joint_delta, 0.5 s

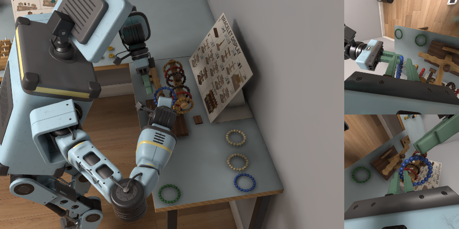R joints 121 72 -92 133 -70 39 -100, 414 -143 253, 23 78 -59, 31 51 80, 11. L joints 110 16 -64 117 -95 78 -91, 377 -88 302, 9 -61 -79, 23 78 -58, 25. Torso joints 418. Base. Camera 92 -1253 1481, 21 64 -74, 96 -29 1

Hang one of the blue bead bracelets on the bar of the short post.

R497502502502501491499495 B500500500
